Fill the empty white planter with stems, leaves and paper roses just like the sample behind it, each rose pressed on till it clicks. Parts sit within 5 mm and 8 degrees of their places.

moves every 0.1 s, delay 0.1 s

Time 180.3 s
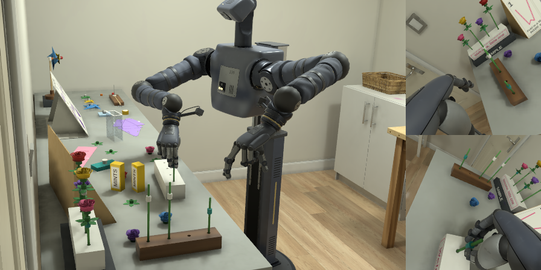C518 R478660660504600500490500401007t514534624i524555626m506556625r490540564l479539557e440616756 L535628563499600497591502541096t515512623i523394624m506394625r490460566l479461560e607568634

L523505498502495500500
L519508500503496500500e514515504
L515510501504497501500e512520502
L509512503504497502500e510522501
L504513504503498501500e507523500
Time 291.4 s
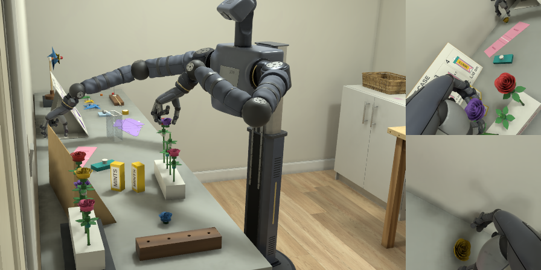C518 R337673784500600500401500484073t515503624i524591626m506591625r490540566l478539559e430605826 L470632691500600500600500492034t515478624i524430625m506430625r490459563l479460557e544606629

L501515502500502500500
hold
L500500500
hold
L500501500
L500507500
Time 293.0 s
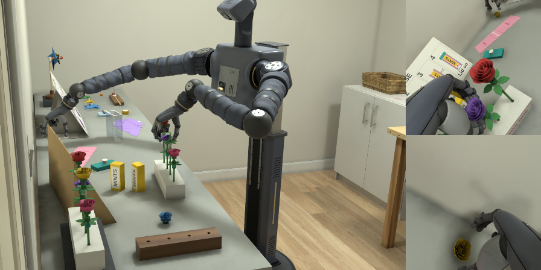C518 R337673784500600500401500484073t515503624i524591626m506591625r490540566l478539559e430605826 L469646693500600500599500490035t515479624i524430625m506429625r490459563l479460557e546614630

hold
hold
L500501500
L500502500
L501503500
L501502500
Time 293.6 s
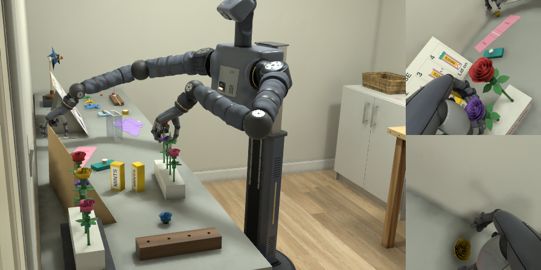C518 R337673784500600500401500484073t515503624i524591626m506591625r490540566l478539559e430605826 L469647693500600500599500490035t515480624i524430625m506429625r490459563l479460557e546614630

L500501500
hold
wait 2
Lt500498500i500501500m500501500
L500499500t500501500i500501500m500501500
L500498500t500502500i500498500m500498500
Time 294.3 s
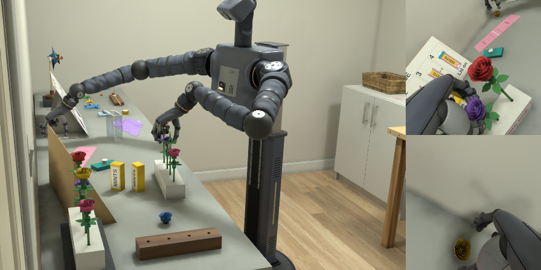C518 R337673784500600500401500484073t515503624i524591626m506591625r490540566l478539559e430605826 L469648693500600500599500490036t515480625i524429626m506429625r490459563l479460557e546615630

Lt500503500i500497500m500497500
L501499500t500503500i500495500m500495500
L501499500t500508500i500490500m500491500r500500501l500500501
L500498500t500508500i500489500m500490500r500500502
L500498500
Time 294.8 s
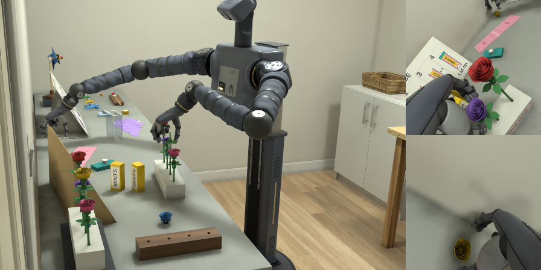C518 R337673784500600500401500484073t515503624i524591626m506591625r490540566l478539559e430605826 L469647693500600500599500490054t515488625i524419626m506419625r490460564l479460558e546614630

L500496500l500501501
L500494500r500500501
L500491500
L501489500
L501489500
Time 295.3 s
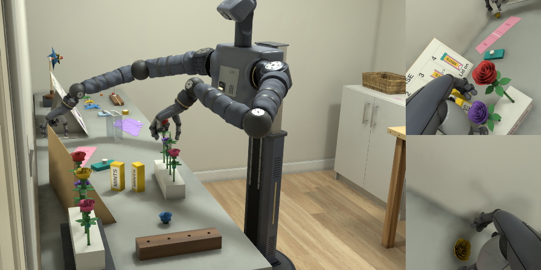C518 R337673784500600500401500484073t515503624i524591626m506591625r490540566l478539559e430605826 L470643693500600500600500490060t515491625i524416626m506416625r490460566l479461559e545612630

L500492500
hold
L500499500
hold
hold
L496500499t500495500i500504500m500505500e498496500
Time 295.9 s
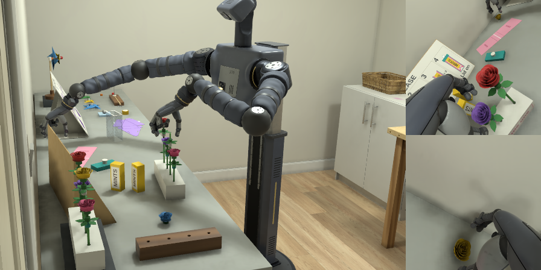C518 R337673784500600500401500484073t515503624i524591626m506591625r490540566l478539559e430605826 L469641693500600500599500490060t515491625i524416626m506416625r490460566l479461559e545611630

L491500499
L486500499i500505500
L483501500t500491499i499505499m500504499r500500499
L485502500t500499500i500502500m500501500r499500500
L489503500
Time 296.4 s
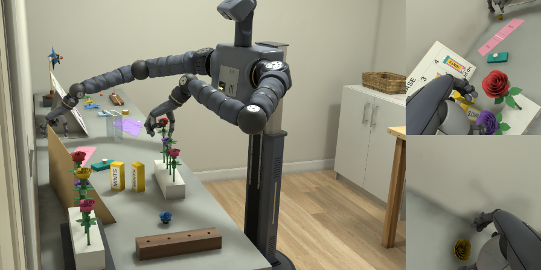C518 R337673784500600500401500484073t515503624i524591626m506591625r490540566l478539559e430605826 L462642692500600500599500490045t515482624i523422625m506422625r490460565l479461559e540611631

L495504499r500500501
L499505499
L500507499
L500510500
L501511500
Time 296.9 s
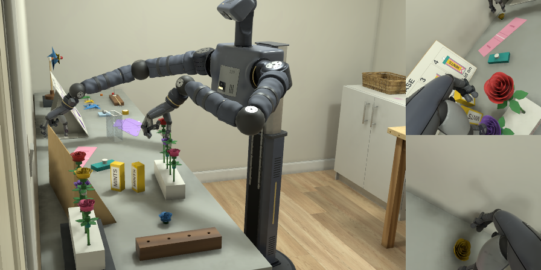C518 R338673785500600500401500484073t515503624i524591626m506591625r490540566l478539559e430605826 L461643692500600500599500490050t515486624i524422626m506422625r490460566l478461559e540612632

hold
L500508499t500498500
R499501499 L500504499
L500500499
L500497499t501498500
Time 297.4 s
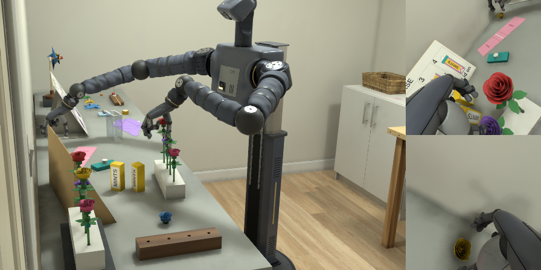C518 R338673784500600500401500484073t515503624i524591626m506591625r490540566l478539559e430605826 L461643692501600500599499490049t515485624i524422626m506422625r490460566l478461559e539611632

L501495499
L501494500
Lt500501500
hold
hold
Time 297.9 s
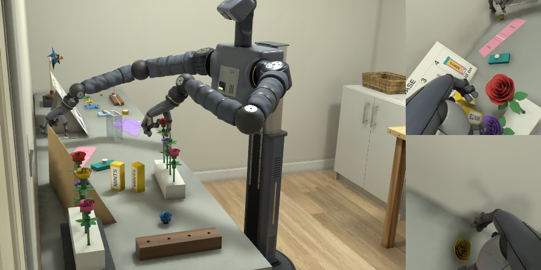C518 R338673784500600500401500484073t515503624i524591626m506591625r490540566l478539559e430605826 L461641692500600500599500490048t515485624i524422626m506422625r490460566l478461559e539611632

hold
hold
hold
R499508501t500507500i500496500m500495500 L497492496500499501500i500499500m500499500
R497516502 L494485491499498502500
R497520502t500506500m500495500 L487482481498497504500
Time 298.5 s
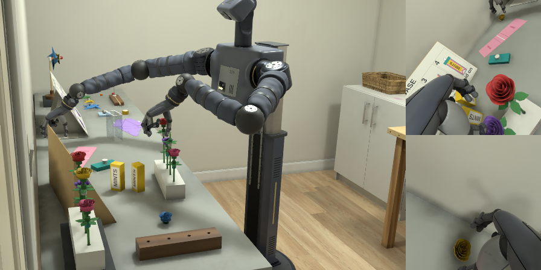C518 R337676785500600500401500484068t515506624i523589626m506589625r490540566l478539559e430606824 L460639691499600500600501491049t515485624i524421626m506421625r490460566l478461559e539609631

R498519501t500505500i500496500m500495500 L481482471497496507500
R500514500t500505500m500495500 L480483462496494509500
R500509500i500496500m500495500 L483484457495493510500
Rt500504500i500496500m500495500 L488486456495493511500e521494490
Rt500504500i500496500m500495500 L493488456495492512500
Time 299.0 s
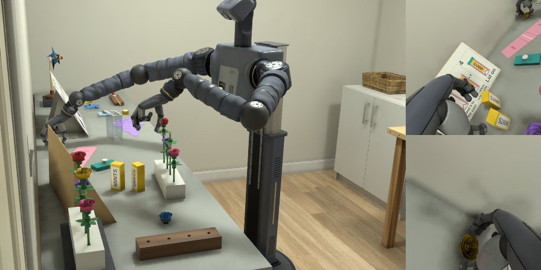C518 R336683785500600500401500484054t515513624i523583626m506581625r490540566l478539559e430610821 L451630672486599491599514500050t515485624i524421626m506421625r490460566l478461559e546606628

Rt500504500i500496500m500495500 L499490455494492513500
Rt500503500i500495500m500495500 L505492455494492513500
Rt500503500i500495500m500495500 L511495456494491513500
Rt500503500i500494500m500495500 L516497458494491512500
Rt500499500i500494500m500498500 L521499461494492512500
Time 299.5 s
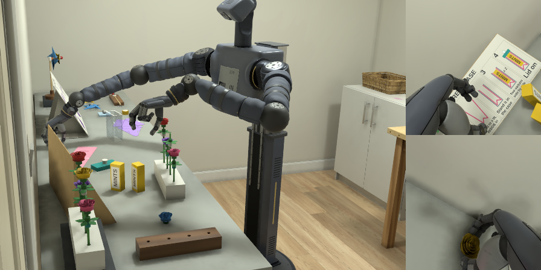C518 R336683785500600500401500484043t515518624i523577626m506574625r490540566l478539559e430610821 L453626650468592478593535511050t515485624i524421626m506421625r490460566l478461559e560607625

Ri500494500m500500499 L525502463495493511500
Rt500501500i500499500m500499500 L529505466495493510500e548497500
Rt500504500i500499500m500498500r500500499l500500499 L530508470496494509500
Rr500500498 L529513476496495508500
Rl501500498 L526517482497496506500
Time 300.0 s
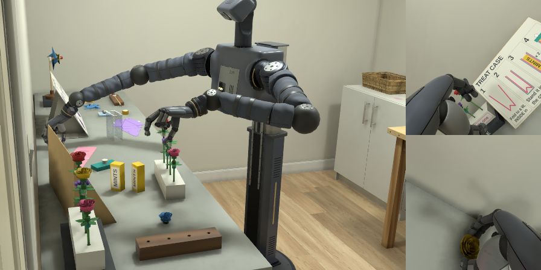C518 R336683785500600500401500484040t515517624i524572626m506573626r490540565l478539559e430610821 L468627629454581463581555519050t515485624i524421626m506421625r490460566l478461559e589607627

L518518488498497504500
Rr500500499 L510517493499498503500
L504512497
hold
hold
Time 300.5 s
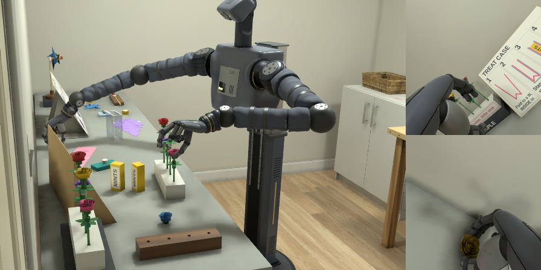C518 R336683785500600500401500484039t515517624i524572626m506572626r490540564l479539557e430610821 L475635625450577459577560520050t515485624i524421626m506421625r490460566l478461559e596607629

hold
R503491498
R507482495500499500500
R517477486500496500500
R528476477500494500500e506483523
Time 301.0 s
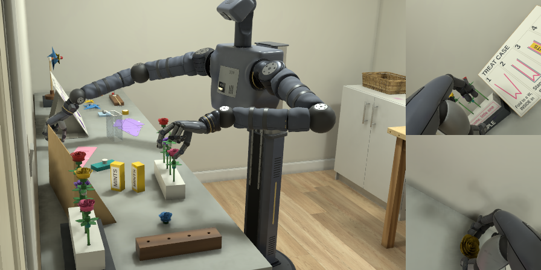C518 R340677782500600500402500481039t515518624i524572626m506572626r490540563l479539557e431607826 L475635625451577459577560520050t515485624i524421626m506421625r490460566l478461559e596607629

R535475470500492500500
R538477468500491499500
R539478466500490499500
R539479466500489499500
R540480466500488499500
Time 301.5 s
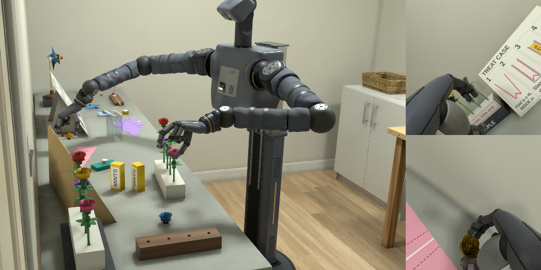C518 R360665766499600500406499465039t515518624i524572626m506572626r490540563l479539557e434600836 L475635625451577459577560520050t515485624i524421626m506421625r490460566l478461559e596607629

R540480466500488499500
R540480466500487499500t501504499i500498499m500497499e500492502
R540481466500486500500
R540481466500486500500
R540482466500486499500
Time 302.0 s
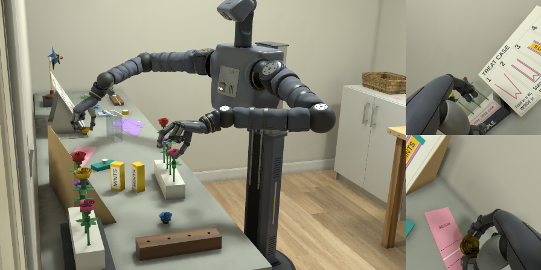C518 R383654749499600500418499443037t515519624i524571625m506571625r490540563l479539557e434597837 L475635625451577459577560520050t515485624i524421626m506421625r490460566l478461559e596607629

R539482465499486499500
R539482465499485499500
R540482466500485499500e492495486
R540482466500485500500e491493484
R540482466500485500500
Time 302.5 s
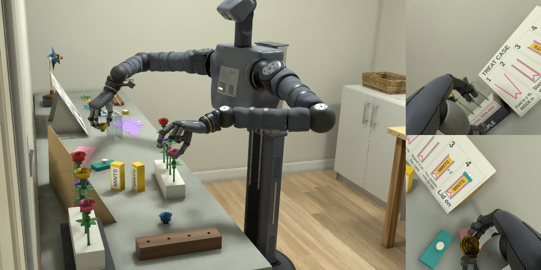C518 R405644731499600500436499423037t516519624i524571625m506571625r490540563l479539557e431595831 L475635625451577459577560520050t515485624i524421626m506421625r490460566l478461559e596607629

R540483465500485499500
R540483465500485499500
R540483466500486500500
R540483466500486500500
R540484465500486500500e490491467
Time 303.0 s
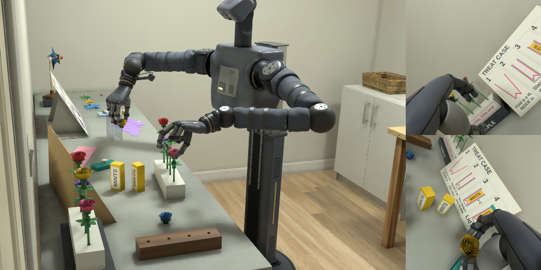C518 R427635714500600500459500409037t516519624i524571625m506571625r490540563l479539557e426594816 L475635625451577459577560520050t515485624i524421626m506421625r490460566l478461559e596607629

R540484465500487500500e491491464
R540484465500487500500e493493461 Le500499500
R541484465500488499500e495492459
R541484465499488499500
R541487466500489500500
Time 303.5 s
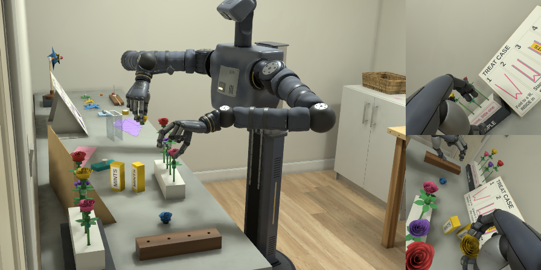C518 R450627696500600500482500402036t516519624i524571625m506571625r490540563l479539557e423589794 L475635625451577459577560520050t515485624i524421626m506421625r490460566l478461559e596607629

R540486466500490500500
R540487465499491500500
R539489467499492500500t499502500i500498500
R532494473500494500500
R523498481500496499500e507494476
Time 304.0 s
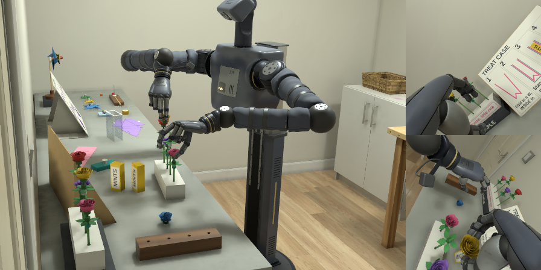C518 R471621679500600500497500400036t515519624i524571625m506570625r490540563l479539557e428586770 L475635625451577459577560520050t515485624i524421626m506421625r490460566l478461559e596607629

R511501491e504498488
R503500498499500500500e501500497
hold
hold
R499507500
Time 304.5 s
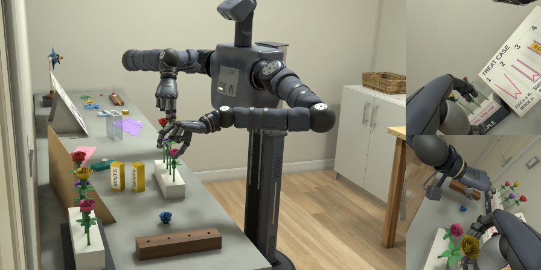C518 R474621677500600500499500400036t515519624i524570625m506570625r490540563l479539557e429585767 L475635625451577459577560520050t515485624i524421626m506421625r490460566l478461559e596607629

R498513499
R497516499
R498514500
R499512500
R500508500t501503500
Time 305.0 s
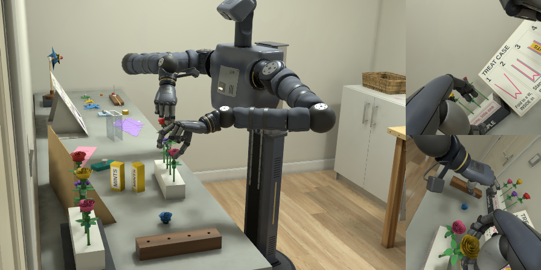C518 R473628676500600500499500400037t514518624i524571625m506571625r490540563l479539557e429589768 L475635625451577459577560520050t515485624i524421626m506421625r490460566l478461559e596607629

R500506500
R500505500
R500504500
R501503499
hold
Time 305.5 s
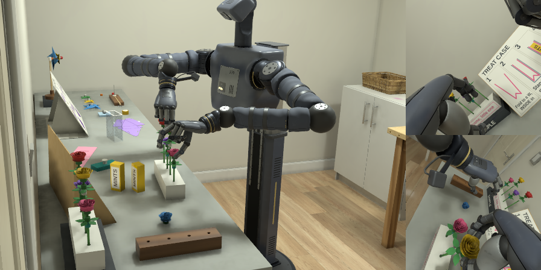C518 R473631676500600500499500400039t515517624i524571625m506571625r490540563l479539557e429591768 L475635625451577459577560520050t515485624i524421626m506421625r490460566l478461559e596607629

hold
hold
R500501500
R500502500
R500503500
R500502500
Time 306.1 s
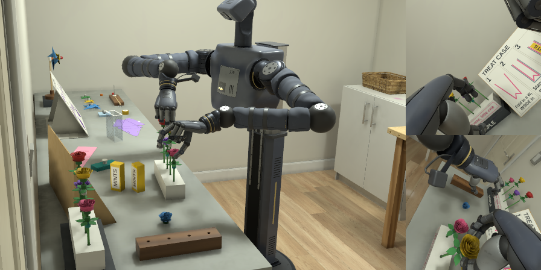C518 R473632676500600500499500400039t515517624i524571625m506571625r490540563l479539557e429591768 L475635625451577459577560520050t515485624i524421626m506421625r490460566l478461559e596607629

R500501500
hold
hold
hold
Rm500499500
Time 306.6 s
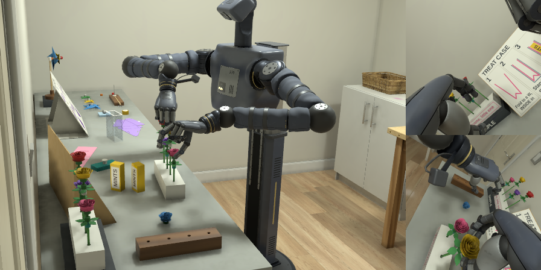C518 R473632676500600500499500400039t515517624i524571625m506571625r490540563l479539557e429592768 L475635625451577459577560520050t515485624i524421626m506421625r490460566l478461559e596607629

Rt500502500i500499500
R500499500t500499500i500501500m500500499
Rt500498500i500502500m500501500
Rt500497500i500503500m500503500
Rt500496500i500504500m500504500
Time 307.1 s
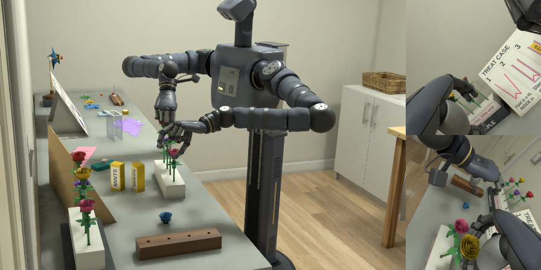C518 R473632676500600500499500400043t515515624i524573626m506573625r490540563l479539557e429592768 L475635625451577459577560520050t515485624i524421626m506421625r490460566l478461559e596607629

Rt500494500i500509500m500509500r500500501l500500501
Rt500497500m500508500r500500502
Rl500500502
hold
Rt500501500r500500501
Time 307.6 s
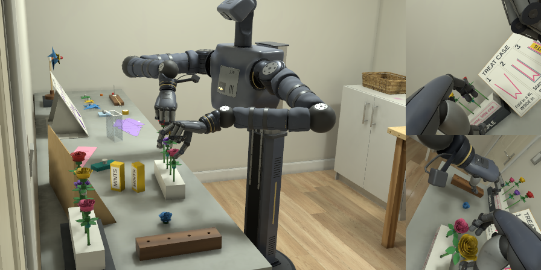C518 R473632676500600500499500400056t515511624i524582626m506582625r490540565l479539559e429592768 L475635625451577459577560520050t515485624i524421626m506421625r490460566l478461559e596607629

hold
R500499501
R500497501
R500495500
R500492500
R500489500
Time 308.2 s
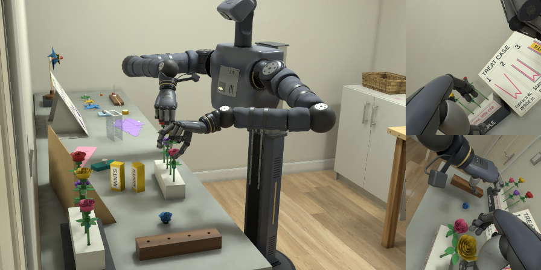C518 R473630676500600500499500400055t515511624i524582626m506582625r490540566l479539559e429590768 L475635625451577459577560520050t515485624i524421626m506421625r490460566l478461559e596607629

R500489500
R500492500
R500495500
hold
hold
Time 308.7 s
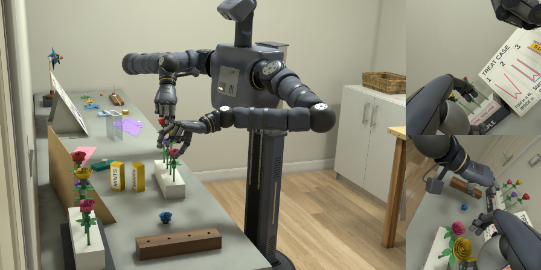C518 R473626676500600500499500400055t515511624i524582626m506582625r490540566l479539559e429589767 L475635625451577459577560520050t515485624i524421626m506421625r490460566l478461559e596607629

R500500500t500501500i500499500m500499500
R500500497t500504500i499498500m500498500
R500500492t501516498i499492499m500493499r500500498l500500498
R499501487t500505500i500497500m500498500r499500500l501500500
R499501484t501516498i500491499m500491499r500500498l500500498
R499502486t500493501i500502501m500502501r500500501l500500501
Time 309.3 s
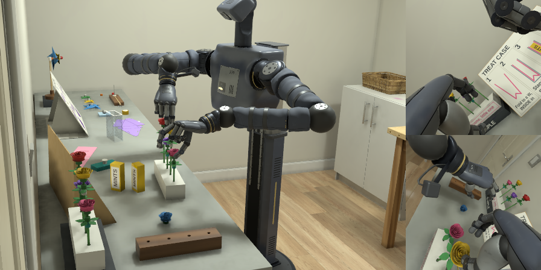C518 R473626673500600500499500400040t515522624i523576625m506577625r490540565l479539558e430589765 L475635625451577459577560520050t515485624i524421626m506421625r490460566l478461559e596607629

R499503490i500503500
R499504495
R500504499e500499499
R501506500
R500508500
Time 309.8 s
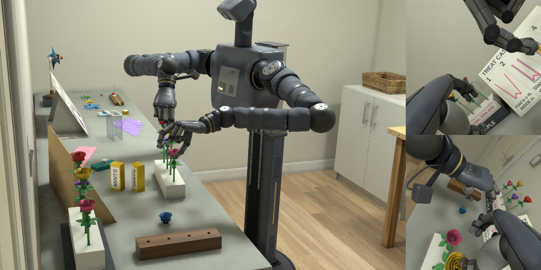C518 R473628668500600500499500400049t515515625i524579625m506579626r490540566l479539559e432589761 L475635625451577459577560520050t515485624i524421626m506421625r490460566l478461559e596607629

R500509500
R499509501
R499509501
hold
Rt499501500
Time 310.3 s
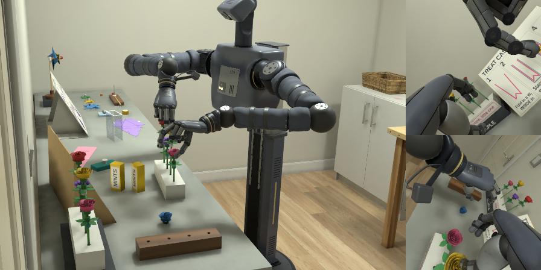C518 R474628668500600500499500400049t515514624i524579625m506579626r490540566l479539559e432589761 L475635625451577459577560520050t515485624i524421626m506421625r490460566l478461559e596607629

hold
hold
Rt500501500
R499508500
R499506500
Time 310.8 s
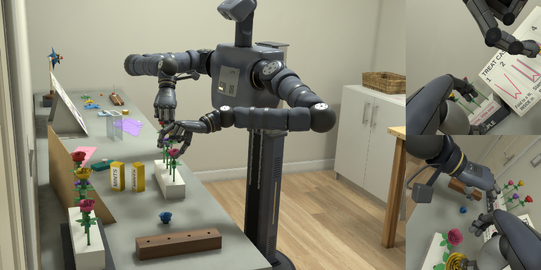C518 R474628668500600500499500400049t515515624i524579625m506579626r490540566l479539559e432589761 L475635625451577459577560520050t515485624i524421626m506421625r490460566l478461559e596607629

R499504500
R499503500
R499502500
R498502499t500500501
R496502498
R496503497
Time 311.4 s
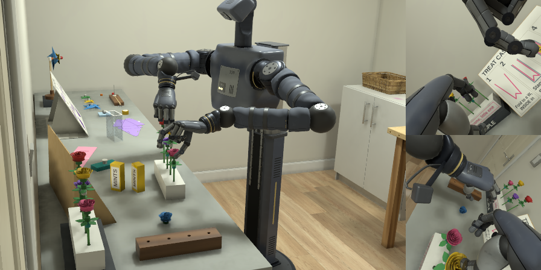C518 R473628668500600500499500400049t515515624i524579625m506579626r490540566l479539559e432589761 L475635625451577459577560520050t515485624i524421626m506421625r490460566l478461559e596607629

R496503497
R498502498t501501500
R499501500
R500500501
R500498501
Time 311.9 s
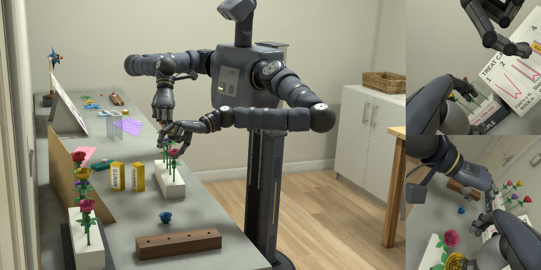C518 R472628666500600500499500400049t515515625i524579625m506579626r490540566l479539559e432589761 L475635625451577459577560520050t515485624i524421626m506421625r490460566l478461559e596607629

R500496500
R500495500
Rt500499500
hold
hold
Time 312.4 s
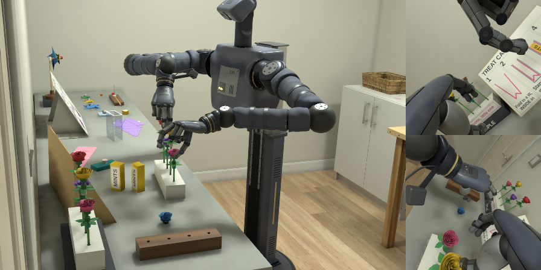C518 R472626666500600500499500400048t515515625i524579625m506579626r490540566l479539559e432588761 L475635625451577459577560520050t515485624i524421626m506421625r490460566l478461559e596607629

hold
hold
R496493503t500498500i500503500m500502500 L504498491500498500500t500503500i500498500m500498500
R491487508499502501500t500490500i500511500m500510500 L509496479500496500500t500510500i500490500m500490500
R480485517497504503500i500510500 L513494467499493500500t500510500
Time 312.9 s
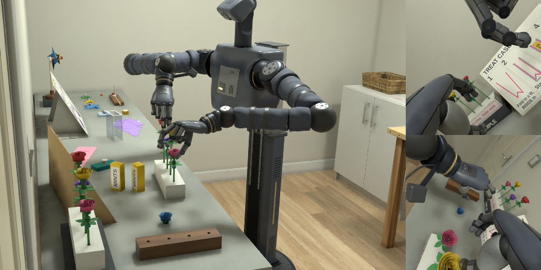C518 R470624668500600499498499400055t515512625i524583625m506582626r490540566l479539559e431587762 L477634621452577458577560522056t515489624i524417626m506418625r490460566l478461559e598605629

R470487525496505504500 L516493459499491500500
R462490530495507505500e488494541 L518494455500489500500
R460492532494508506500 L518496455500489500500
R460494533493509507500 L516499459500490500500
R460497533492510507500 L514502465500492500500
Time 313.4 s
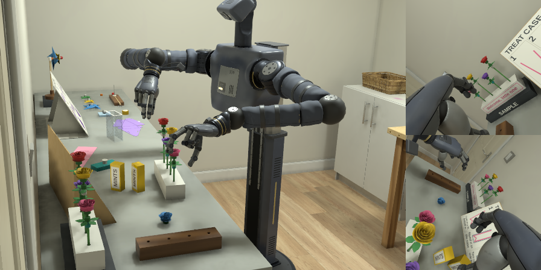C518 R450618682489599489485487402069t515505625i524589625m506589626r490540566l479539559e424586784 L487632598460577450571560536070t515496624i524411626m506411625r490460566l478461559e604600631

R460498533492510508500 L509507476500495500500
R460498533492511508500 L505509486499497500500
R461499532491511508500 L502507494
R460500532491511508500e506507543 L501502499500499500500
R460501533492511508500
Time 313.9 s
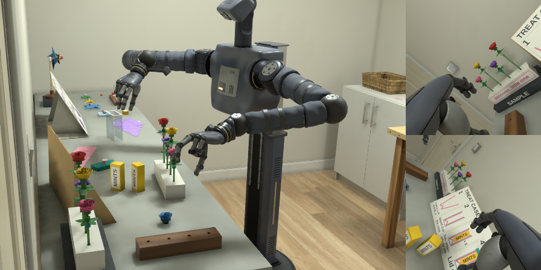C518 R427617698472593476469468410069t515505625i524589625m506589626r490540566l479539559e424591808 L491635591463577447569560539070t515496624i524411626m506411625r490460566l478461559e605600631

R460501533492511508500
R461502532492511508500 L500500500
R461502531492511508500
R460503531492510508500
R460504532493509507500e514504529
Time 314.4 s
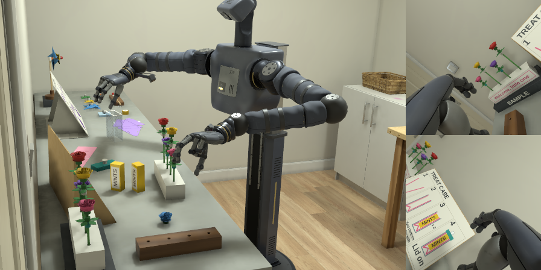C518 R404618714454584469458450424069t515505625i524589625m506589626r490540566l479539559e430596828 L491635591463577447569560540070t515496624i524411626m506411625r490460566l478461559e605600631

R461507532494508506500
R462508530494507505500
R471510523496505504500
R481510515498503503500
R491506507
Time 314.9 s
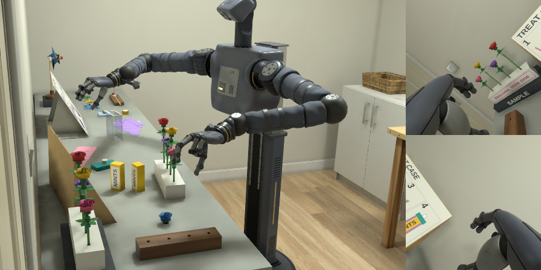C518 R386622727445577468455440434069t515505625i524589625m506589626r490540566l479539559e435599839 L490635591463577447569560540070t515496624i524411626m506411625r490460566l478461559e605600631

hold
R500500499
hold
R502500499t500503500i500495500m500496500
R510499493501499499500t500510500i500494500m500490500
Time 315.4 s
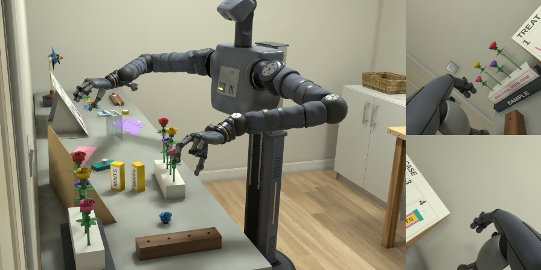C518 R385623727444577468455440434068t515505625i524588625m506588626r490540566l479539559e435599839 L491635591463577447569560540070t515496624i524411626m506411625r490460566l478461559e605600631

R520498485502497498500m500495500
R531497476504495496500t500503500i500495500m500495500
R539497470505493495500t500498500i500499500m500499500e487494477
R543496467507492494500t500509499i500495500m500494499r500500499l500500499
R544496467508491493500t500502500i500497500m500498500r500500501l501500500
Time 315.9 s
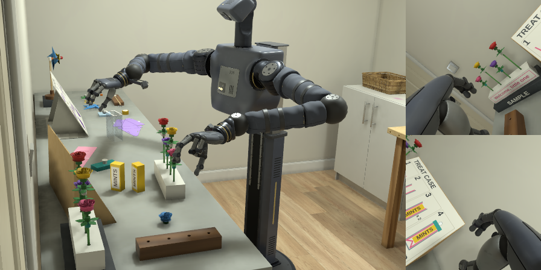C518 R403621715453583469458448425052t515513625i524581625m506580625r490540566l479539559e430597829 L491635591463577447569560540070t515496624i524411626m506411625r490460566l478461559e605600631

R544497467509489492500t500510499i500494500m500494499r500500499
R543497467509489491500t500498500i500499500m500501500r500500501l500500501
R543497467509488491500i500501500
R543497466509488491500e489486459
R543497466509488491500e492484456 Le501498500
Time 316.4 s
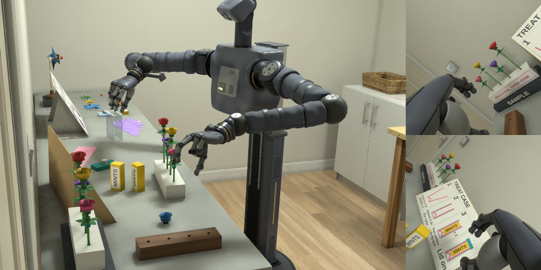C518 R428621698472593477469468410047t515516624i524578625m506578625r490540566l478539560e424592808 L490635591463577447569560540070t515496624i524411626m506411625r490460566l478461559e605600631

R543497466510488491500
R543498467509488491500
R543500467509488491500
R543500466508489492500
R543501466508490493500e507492452
